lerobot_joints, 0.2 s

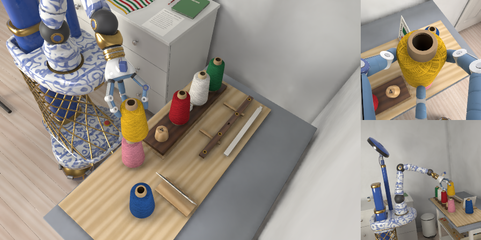R joints -64 13 -77 109 -5 20 143, 607 -104 1129, 70 -33 -64, -65 -65 -38, 78, tips 0 -43 146, 36 24 147, -47 27 147. Torso joints 488. Base. Camera 1001 -424 1794, -32 48 -82, 76 65 8
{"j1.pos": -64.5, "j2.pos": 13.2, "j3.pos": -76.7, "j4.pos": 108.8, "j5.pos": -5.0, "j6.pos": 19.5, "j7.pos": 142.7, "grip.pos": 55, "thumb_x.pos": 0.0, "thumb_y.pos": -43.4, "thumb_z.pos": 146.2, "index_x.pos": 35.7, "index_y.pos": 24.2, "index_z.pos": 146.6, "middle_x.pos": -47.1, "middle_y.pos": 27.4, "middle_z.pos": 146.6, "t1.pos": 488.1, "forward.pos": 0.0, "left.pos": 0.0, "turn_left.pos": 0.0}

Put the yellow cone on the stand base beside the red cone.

{"j1.pos": -74.6, "j2.pos": 15.3, "j3.pos": -81.3, "j4.pos": 109.9, "j5.pos": -5.7, "j6.pos": 19.9, "j7.pos": 146.6, "grip.pos": 44, "thumb_x.pos": 0.0, "thumb_y.pos": -34.0, "thumb_z.pos": 144.5, "index_x.pos": 27.3, "index_y.pos": 12.9, "index_z.pos": 144.6, "middle_x.pos": -46.6, "middle_y.pos": 27.5, "middle_z.pos": 146.6, "t1.pos": 488.1, "forward.pos": -0.1, "left.pos": 0.0, "turn_left.pos": 0.0}
